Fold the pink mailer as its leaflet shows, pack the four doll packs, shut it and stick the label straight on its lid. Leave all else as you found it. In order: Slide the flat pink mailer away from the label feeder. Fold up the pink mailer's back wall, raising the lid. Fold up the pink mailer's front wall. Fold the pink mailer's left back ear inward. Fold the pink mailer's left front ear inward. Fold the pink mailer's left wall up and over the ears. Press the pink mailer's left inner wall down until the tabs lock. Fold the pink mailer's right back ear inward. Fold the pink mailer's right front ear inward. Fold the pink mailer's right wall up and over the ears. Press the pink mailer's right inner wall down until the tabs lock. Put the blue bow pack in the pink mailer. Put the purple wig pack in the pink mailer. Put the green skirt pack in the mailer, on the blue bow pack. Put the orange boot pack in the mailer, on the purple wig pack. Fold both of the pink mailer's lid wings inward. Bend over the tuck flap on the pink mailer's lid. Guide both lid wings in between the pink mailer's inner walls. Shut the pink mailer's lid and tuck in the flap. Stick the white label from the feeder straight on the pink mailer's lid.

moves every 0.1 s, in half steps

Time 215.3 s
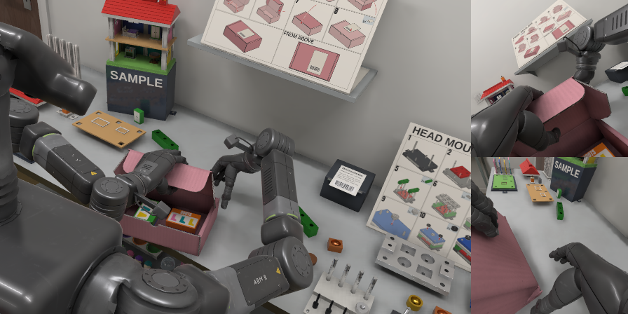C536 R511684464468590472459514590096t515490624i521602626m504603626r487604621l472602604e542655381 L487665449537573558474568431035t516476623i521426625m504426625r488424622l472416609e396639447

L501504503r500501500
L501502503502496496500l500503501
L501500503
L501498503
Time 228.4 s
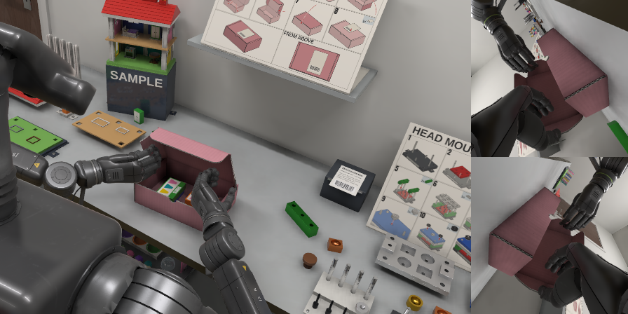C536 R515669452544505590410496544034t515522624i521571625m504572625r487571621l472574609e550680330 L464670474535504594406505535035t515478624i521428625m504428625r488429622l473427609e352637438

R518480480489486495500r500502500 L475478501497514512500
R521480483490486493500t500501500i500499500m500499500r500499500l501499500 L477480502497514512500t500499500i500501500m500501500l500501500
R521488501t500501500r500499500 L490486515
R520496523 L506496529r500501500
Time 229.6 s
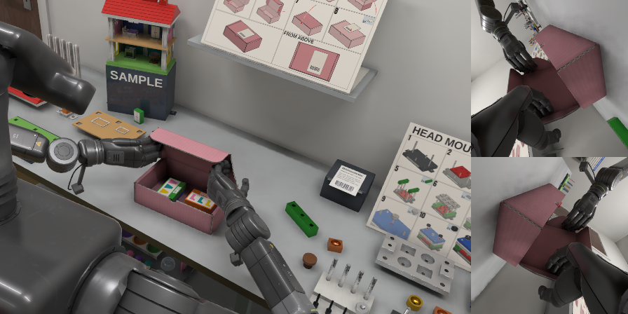C536 R522667458537509592407502537034t515522624i521571625m504571625r487572622l473574609e561665336 L465667484542509590410500543034t515478624i521429625m504429625r488429622l473426609e351632439

Rt500504500i500496500m500496500r500495500l500496500 Lt500495500i500505500m500505500r500505500l500505500
Rt500504500m500496500r500495500l500496500 Lm500505500r500505500
Rt500504500i500496500m500496500r500495500l500495500 Lt500495500i500505500m500505500r500500499l500505500
Rt500504500i500496500m500496500r500495500l500495500 Lt500496500i500505500m500505500r500499500l500505500
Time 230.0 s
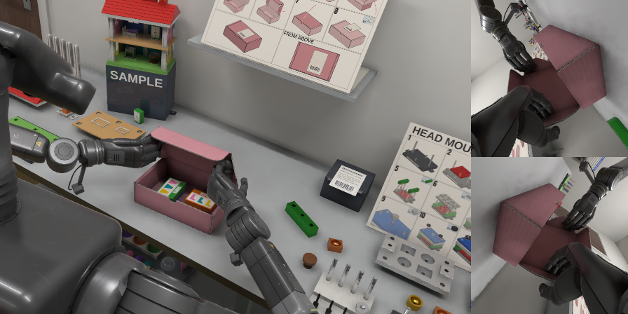C536 R522667458537509592407502537026t515526624i521567625m504567625r487567622l473569609e561665336 L465667484542509590410500543024t516473624i521434625m504434625r488432622l473431609e351632439

Ri500496500m500496500r500495500l500495500 Lt499496500i500505500m500505500r500498500l500505500
Rt500504500i500496500m500496500r500494500l500495500 Lt499496500i500505500m499500500l500505500
Rt500504500i500496500m500496500r500494500l500495500 Lt500496500i500505500m500499500l500505500
Ri500496500m500496500r500500499l500495500 Lt500501500i500505500l500505500
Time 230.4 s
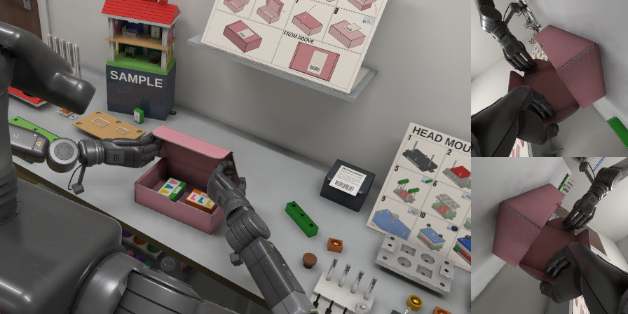C536 R522667458537509592407502537017t515530624i521562625m504562625r487562622l473563609e561665336 L465667484542509590410500543016t515468625i521440625m504436626r488431622l473438609e351632439

Rt500498500i500496500m500496500r500501499l500494500 Lt500502500i500505500l500505500
Ri500496500m500496500l500494500 Lt500502500i500505500
Ri500496500m500496500l500494500 Li500505500l500499500
Ri500496500m499500500l500495500 Li500506500
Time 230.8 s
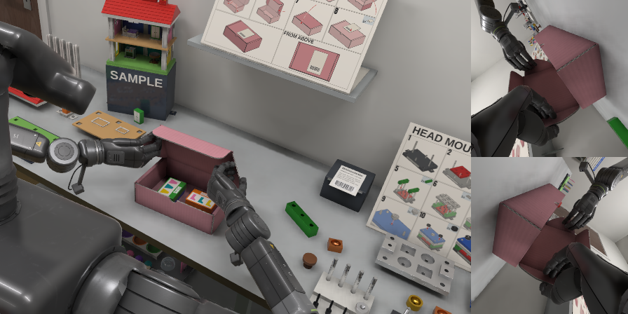C536 R522667458537509593407502537014t515528624i521557625m504558626r487563621l472555610e561665336 L465667484542509590410500543015t515470625i521446626m504436626r488430622l473440610e351632439

Ri500496500 Lt501487497i500505498m500504499r500502500l500502499
Ri500495500l500499499 Lt502477492i499510494m500507497r500503499l500502499
Rt500501500i500495500m500501500 Lt502480493i499508495m500505498l500501500
Rt500509498i500497499m501497499l500499499 Lt502486495i499511495m500503499r500502499
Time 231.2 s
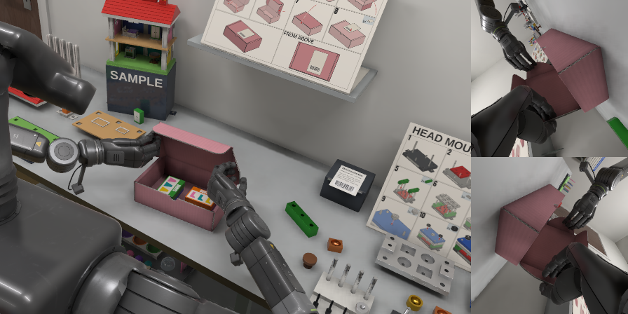C536 R522667458537509592407502537012t515528624i521552626m504559625r487563621l472554609e561665336 L465667484542509590410500543002t515460622i521446625m504441624r488433621l473441609e351632439

Rt502522494i499492496m501493498r500498499 Lt501491496i499513494m500502499r500501500
Rt500502500i500499500m500498500r500498500 Lt502488496i499515494m500503499r500501500l500501500
Rt500495501i500503501m500499501r500496500 Lt501492497i499512495m500501500
Rt500501500i500498500m500501500r500491501 Lt501495498i500510496
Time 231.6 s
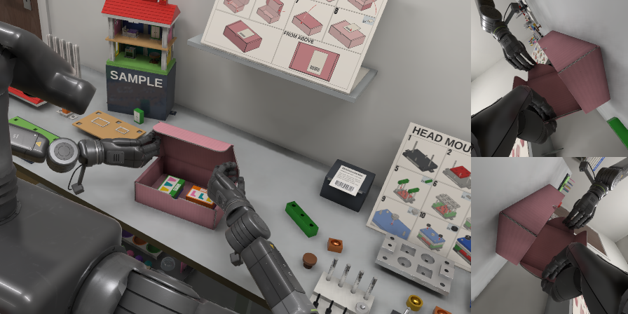C536 R522667458537509592407502537005t515533624i521551625m504556625r487560621l472553609e561665336 L465667484542509590410500543001t515461622i520447625m504442623r488434621l473442609e351632439

Rt501507498m500499499r500490500 Lt501491497i500512495m500501500
Rt500503501i500499500m500495500r500498500 Lt501493498i500510496m499500500
Rt499501502m500497501r500497500 Lt501493498m500500501
Rm500497501r500498500
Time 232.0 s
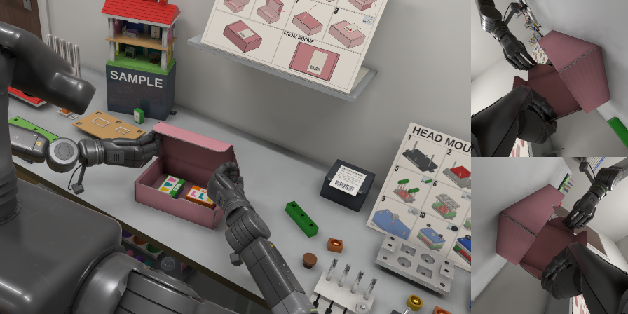C536 R522667458537509592407502537000t515537624i521550625m504553625r487554622l472553609e561665336 L465667484542509590410500543002t515462623i522447625m504442624r488434621l473442609e351632439

Rt500504500m500498500
Rt500506499m500499500 Lm500501499
Rt502517494i499492497m500496498
Rt503527487i499485493m500493496
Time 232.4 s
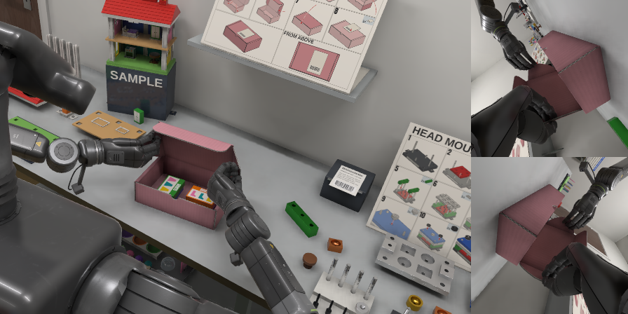C536 R522667458537509592407502537000t515542624i520551625m504550625r487551622l472553609e561665336 L465667484542509590410500543002t515462623i522448625m504443624r488434621l473442609e351632439

Rt504531484i498481492m501492496r500496500l500498501
Rt504524488i500484493m501494497l500496501
Rr500501500l501500500
R497496492t504524488m500493497l500501500
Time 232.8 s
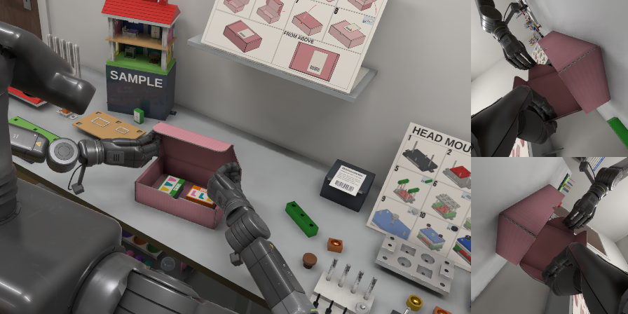C536 R522667458537509592407502537000t514545623i520551626m505550625r487549622l473551609e561665336 L465667484542509590410500543002t515462623i522448625m504443624r488434621l473442609e351632439

R492496479t505525487i499483492m500493496
R490496475t504521489i499486493m500496497r500503500l499503500
R493496483t503503497i501500498m500507500r500509501l499508500
Rt501482501i502515501m499520501r500520501l499517500
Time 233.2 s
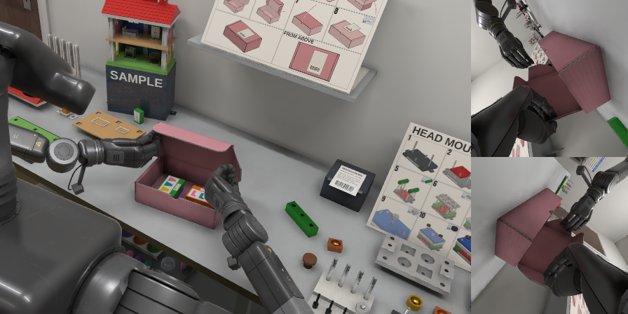C536 R520667455537509592407502537000t514545622i519554625m504553624r487556622l472557609e561666333 L465667484542509590410500543002t515462623i522448625m504443624r488434621l473442609e351632439

Rt501474502i502520501r501517500l500520500
Ri501516501m499518501r501510499
Rt500487501i501511500r500507499l501508499
Rm500504500
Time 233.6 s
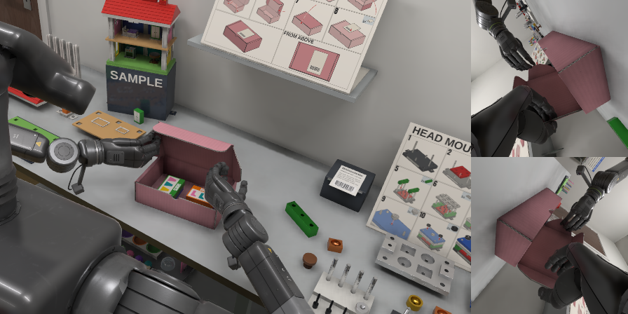C536 R520667455537509592407502537036t514521624i521571626m503573625r488570622l472574609e561666334 L465667484542509590410500543002t515462623i522448625m504443624r488434621l473442609e351632439

Ri500503499
Ri500500499m501500500
Rt500501500
R502494505495494502500
R507484519485484504500
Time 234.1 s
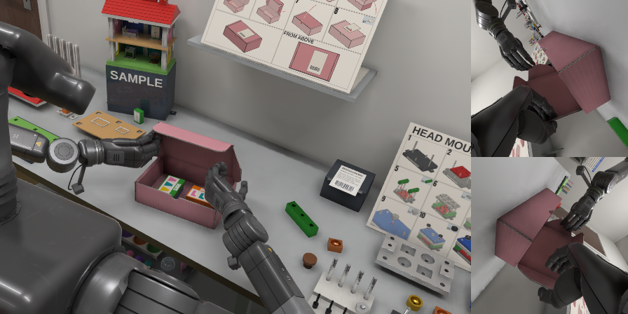C536 R520667455536510593407502536038t515520624i521573625m504574625r487574621l472576609e562665334 L465667484542509590410500543002t515462623i522448625m504443624r488434621l473442609e351632439

R517478530482482505500
R519486534487488505500
R514498531
R506504529
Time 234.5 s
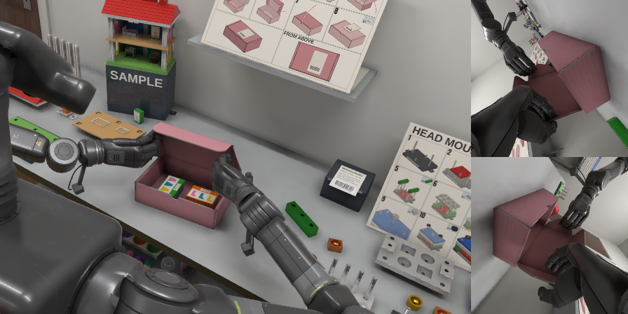C536 R523665462527519594404502528038t515521624i521573625m504574625r487574621l472576609e568649341 L465667484542509590410500543002t515462623i522448625m504443624r488434621l473442609e351632439

R496502527
R485502522
R482500514e487522518 Li498510496
R488500507e489520510
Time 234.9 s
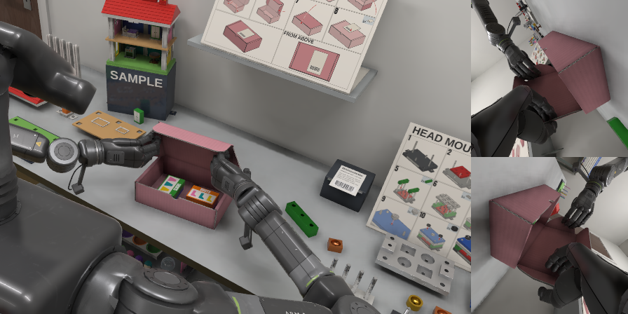C536 R521666467527520594404502527038t515521624i521573625m504574625r487574621l472576609e566651346 L465667484542509590410500543002t515462623i522448625m504443624r488434621l473442609e351632439

Re496510505
hold
Rt500505500i500495500m500495500r500495500l500494500
hold
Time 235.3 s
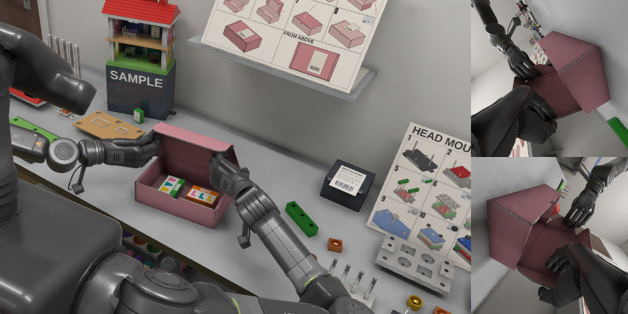C536 R521666467527520594404502527036t515521624i521572625m504573625r487573621l472575609e566652346 L465667484542509590410500543002t515462623i520448625m504443623r488434621l473442609e351632439

Rm500495500r500495500l500494500
Rt500504500i500495500m500495500r500495500l500495500
Rt500504500m500495500r500495500l500495500
Ri500495500m500495500r500495500l500495500
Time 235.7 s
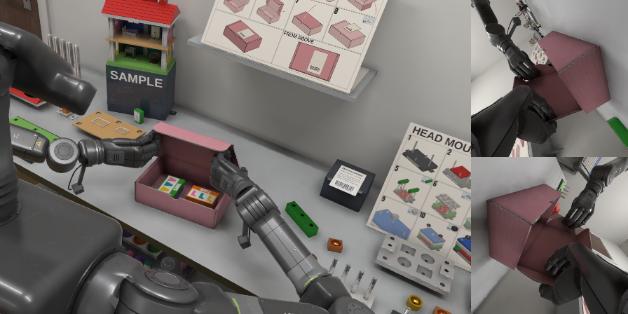C536 R521666467527520594404502527024t515526624i521566625m504566626r487566622l472567609e566652346 L465667484542509590410500543002t515462623i520448625m504443623r488434621l473442609e351632439

Rt500504500i500495500m500495500r500495500l500495500
Rt500504500i500495500m500495500r500495500l500496500
Rt500499500i500495500m500494500r500495500l500496500
Rt500498500i500495500m500494500r500495500l500496500
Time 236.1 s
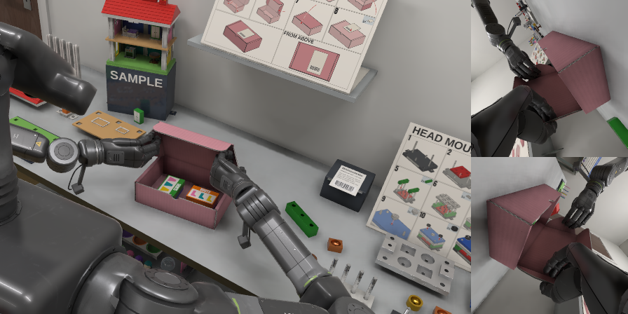C536 R521666467527520594404502527015t515530624i521560625m504560626r487561622l473562609e566652346 L465667484542509590410500543002t515462623i520448625m504443623r488434621l473442609e351632439

Ri500495500m500494500r500499500l500496500
Ri500495500m500494500l500496500
R499498497i500495500m500499499r500501500l500496500
Ri500495500l500496500
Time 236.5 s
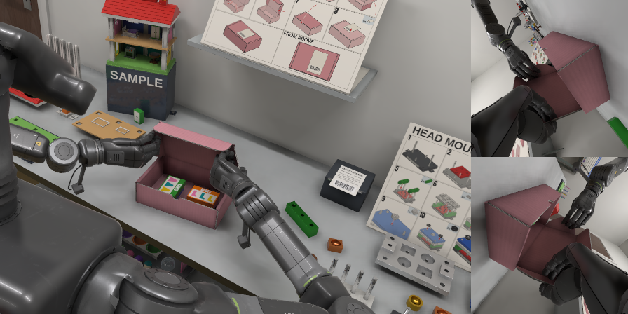C536 R521666467527519594404502527013t515527624i522554626m504555627r487560622l473557609e566652346 L465667484542509590410500543002t515462623i520448625m504443623r488434621l473442609e351632439

Rt501513497i499495498m500495498r500498499l500494500
Rt502526492i499490495m500492497r501496499
Rt503531488i498488493m500490496l501499500
Rt503526489i499487493m501489494r501497499l501497499 Lt501489497i499513495m500502500l500501500
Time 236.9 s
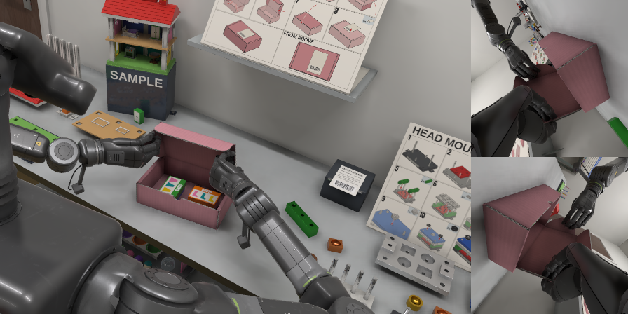C536 R520666467527520594404502527000t516537623i521550624m504554626r488557621l472553610e566652346 L465667484543509590410500543002t514462623i520448625m504442624r488434621l473442609e351632439

Rt503523490m501488494r500497499l502496499 Lt502485495i499514494m500503499r500501500
Rt503524489i500484492m501486493 Lt503482493i499516492m500504498
Rt503525489i500483492 Lt504479491i500518491m500505497r500502500l500501500
Rm502486493l502496498 Lt504477490i498519491m501506497r500502500
